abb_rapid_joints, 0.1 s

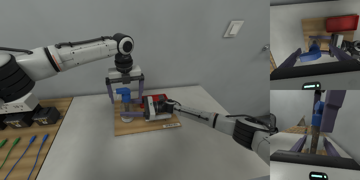R joints 53 34 -80 70 -7 50 -118, 522 12 106, 10 99 0, 99 -10 0, 74. L joints 98 4 -93 65 98 -91 -113, 520 -11 175, 0 0 -100, 10 -100 0, 128. Torso joints 338. Base. Head -7 40. Camera 154 -10 536, 76 -9 -64, -12 -99 0
T_ROB_R: MoveAbsJ [52.8,34.1,-80.2,69.5,-6.6,49.9,-117.8], vmax, fine, tool0;
T_ROB_R: g_MoveTo 74.4;
T_ROB_L: MoveAbsJ [97.8,4.0,-92.7,65.2,98.1,-91.2,-113.2], vmax, fine, tool0;
T_ROB_L: g_MoveTo 128.0;
Set_torso [337.9];
Set_base [0.0,0.0,0.0];
Set_head [-6.7,40.1];

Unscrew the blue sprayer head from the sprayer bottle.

T_ROB_R: MoveAbsJ [53.7,33.1,-80.8,67.4,-7.1,52.5,-117.2], vmax, fine, tool0;
T_ROB_R: g_MoveTo 65.4;
T_ROB_L: MoveAbsJ [97.0,4.0,-91.4,65.5,96.5,-91.9,-138.8], vmax, fine, tool0;
Set_base [-0.1,0.0,0.0];
Set_head [-6.6,40.1];
